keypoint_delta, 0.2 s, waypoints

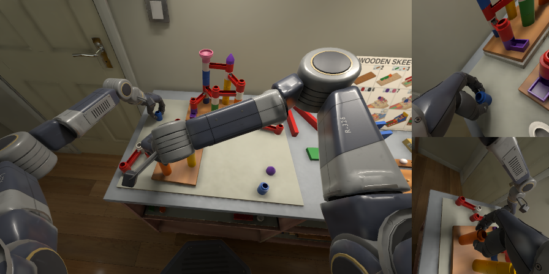R -141 456 273, 7 99 10, -75 -2 67, 22, tips 14 29 124, 23 65 125, 6 68 125, -10 43 56, -22 42 51. L -222 538 560, 0 100 0, -46 0 -89, 23, tips 16 -30 123, 24 -68 125, 6 -68 125, -10 -41 58, -21 -40 52. Base. Camera 1398, 0 78 62, 100 0 0

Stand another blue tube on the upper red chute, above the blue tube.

R500502500491499508510499492t500499500i500501500r500500500l500499500 L500501501506499512493499486t500489497i499507498m500506498r500499499l500500499
